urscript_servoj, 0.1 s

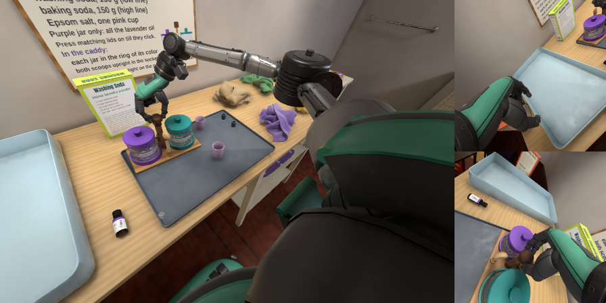R joints 97 48 -90 73 119 -65 -53, 591 -195 160, 0 0 -100, 30 95 0, 26, tips 13 24 124, 24 67 125, 6 64 124, -10 43 56, -22 42 50. L joints -6 75 46 120 89 -89 7, 407 386 298, -1 -1 -100, -97 26 1, 29, tips 15 -17 124, 15 -78 125, 6 -44 74, -10 -40 66, -22 -39 59. Torso joints 243. Base. Head -42 42. Camera 116 -56 494, 46 -50 -73, -66 -74 8
servoj([1.6866, 0.8295, -1.5721, 1.2815, 2.0730, -1.1347, -0.9310]) # right
rq_move(186) # right
set_thumb([0.013, 0.024, 0.124]) # right
set_index([0.024, 0.067, 0.125]) # right
set_middle([0.006, 0.064, 0.124]) # right
set_ring([-0.010, 0.043, 0.056]) # right
set_little([-0.022, 0.042, 0.050]) # right
servoj([-0.1047, 1.3169, 0.8032, 2.0923, 1.5539, -1.5455, 0.1264]) # left
rq_move(178) # left
set_thumb([0.015, -0.017, 0.124]) # left
set_index([0.015, -0.078, 0.125]) # left
set_middle([0.006, -0.044, 0.074]) # left
set_ring([-0.010, -0.040, 0.066]) # left
set_little([-0.022, -0.039, 0.059]) # left
set_torso([0.243])
set_base([0.000, 0.000, 0.0000])
set_head([-0.7326, 0.7345])

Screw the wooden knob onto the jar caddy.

servoj([1.6876, 0.8350, -1.5736, 1.2910, 2.0691, -1.1247, -0.9171]) # right
rq_move(221) # right
set_thumb([0.013, 0.023, 0.124]) # right
set_index([0.025, 0.067, 0.125]) # right
set_middle([0.006, 0.065, 0.124]) # right
set_ring([-0.010, 0.044, 0.056]) # right
set_little([-0.021, 0.042, 0.050]) # right
servoj([-0.1048, 1.3156, 0.8039, 2.0926, 1.5536, -1.5462, 0.1258]) # left
set_base([0.000, 0.000, -0.0002])
